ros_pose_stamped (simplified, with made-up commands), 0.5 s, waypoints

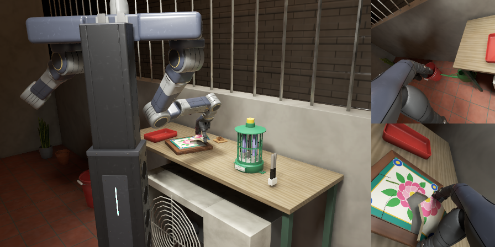R 507 -245 61, 4 0 -100, 93 36 3, 88, tips 14 -3 124, 24 100 126, 6 99 125, -10 42 56, -22 42 51. L 497 269 330, 0 0 -100, -100 0 0, 96, tips 15 12 123, 21 -106 124, 4 -106 125, -13 -107 122, -28 -104 102. Base. Camera -1032 -296 568, 96 8 -27, 8 -100 -3
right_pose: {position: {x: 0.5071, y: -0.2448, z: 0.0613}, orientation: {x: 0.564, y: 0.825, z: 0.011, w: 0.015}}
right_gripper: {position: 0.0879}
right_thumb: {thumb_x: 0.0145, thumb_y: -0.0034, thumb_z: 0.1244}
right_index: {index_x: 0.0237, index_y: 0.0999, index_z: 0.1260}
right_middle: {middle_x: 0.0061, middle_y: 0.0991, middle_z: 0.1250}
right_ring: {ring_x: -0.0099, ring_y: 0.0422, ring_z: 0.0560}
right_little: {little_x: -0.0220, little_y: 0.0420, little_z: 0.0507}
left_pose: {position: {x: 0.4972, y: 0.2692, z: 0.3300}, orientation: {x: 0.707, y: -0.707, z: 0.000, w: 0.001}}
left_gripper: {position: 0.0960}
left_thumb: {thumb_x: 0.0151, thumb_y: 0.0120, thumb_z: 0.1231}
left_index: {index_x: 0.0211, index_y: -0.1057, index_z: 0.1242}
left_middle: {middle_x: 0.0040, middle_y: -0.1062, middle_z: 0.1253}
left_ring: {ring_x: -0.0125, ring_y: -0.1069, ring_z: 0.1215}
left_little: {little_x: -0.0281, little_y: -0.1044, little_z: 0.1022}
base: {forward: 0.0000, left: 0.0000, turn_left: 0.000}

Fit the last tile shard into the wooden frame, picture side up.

right_pose: {position: {x: 0.5145, y: -0.2214, z: 0.0527}, orientation: {x: 0.481, y: 0.877, z: 0.013, w: 0.014}}
right_gripper: {position: 0.0735}
right_thumb: {thumb_x: 0.0150, thumb_y: 0.0108, thumb_z: 0.1260}
right_index: {index_x: 0.0236, index_y: 0.0954, index_z: 0.1270}
right_middle: {middle_x: 0.0060, middle_y: 0.0895, middle_z: 0.1250}
right_ring: {ring_x: -0.0099, ring_y: 0.0432, ring_z: 0.0560}
right_little: {little_x: -0.0213, little_y: 0.0412, little_z: 0.0513}
left_pose: {position: {x: 0.4973, y: 0.2691, z: 0.3301}, orientation: {x: 0.707, y: -0.707, z: 0.000, w: 0.001}}
base: {forward: 0.0001, left: 0.0000, turn_left: 0.000}
